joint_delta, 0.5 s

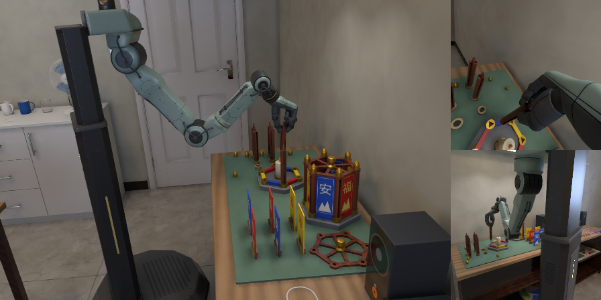R joints 30 31 103 20 -101 -24, 649 -226 236, 0 0 -100, 100 7 0, 14, tips 20 38 148, 31 71 149, 7 71 150, -13 52 67. Torso joints 630. Base. Camera -174 -1520 774, 36 85 -38, 91 -41 -7

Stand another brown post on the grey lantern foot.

R594564339564554367487t501521493i498490496m500489495r500500500 B500500500
